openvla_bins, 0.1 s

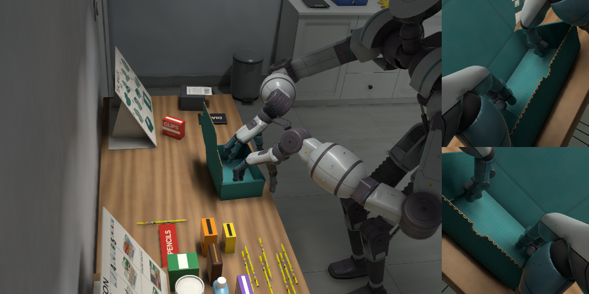R 95 32 1943, -8 74 67, -94 17 -30, 112, tips 21 -8 153, 30 124 155, 6 125 155. L 127 132 1787, -9 86 50, 94 24 -24, 101, tips 21 3 153, 30 -118 155, 6 -120 154. Base. Camera 1147, 7 -83 -56

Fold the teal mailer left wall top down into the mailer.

128 128 128 128 128 128 242 128 128 128 128 128 128 128 128 128 130 132 127 125 127 127 216 128 128 128 128 128 128 128 128 128 128 128 128
